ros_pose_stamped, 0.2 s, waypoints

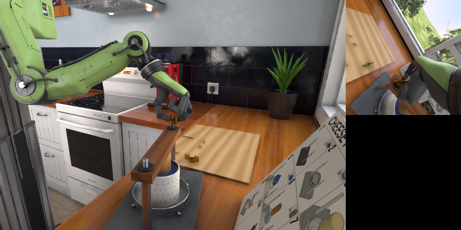R 551 -310 189, -7 -24 -97, 99 -14 -4, 7, tips 17 30 107, 18 60 108, 6 45 63, -11 43 55. Base. Camera 503 -837 373, 9 95 -29, 100 -9 1
pose: {position: {x: 0.5512, y: -0.3102, z: 0.1885}, orientation: {x: 0.749, y: 0.650, z: -0.108, w: 0.067}}
gripper: {position: 0.0075}
thumb: {thumb_x: 0.0172, thumb_y: 0.0300, thumb_z: 0.1070}
index: {index_x: 0.0182, index_y: 0.0603, index_z: 0.1079}
middle: {middle_x: 0.0063, middle_y: 0.0445, middle_z: 0.0630}
ring: {ring_x: -0.0107, ring_y: 0.0432, ring_z: 0.0553}
base: {forward: 0.0000, left: 0.0000, turn_left: 0.000}

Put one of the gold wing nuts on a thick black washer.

pose: {position: {x: 0.5503, y: -0.3100, z: 0.1844}, orientation: {x: 0.749, y: 0.651, z: -0.108, w: 0.067}}
gripper: {position: 0.0000}
thumb: {thumb_x: 0.0169, thumb_y: 0.0316, thumb_z: 0.1056}
index: {index_x: 0.0192, index_y: 0.0550, index_z: 0.1053}
middle: {middle_x: 0.0063, middle_y: 0.0441, middle_z: 0.0631}
ring: {ring_x: -0.0107, ring_y: 0.0428, ring_z: 0.0557}
base: {forward: -0.0001, left: 0.0000, turn_left: 0.000}
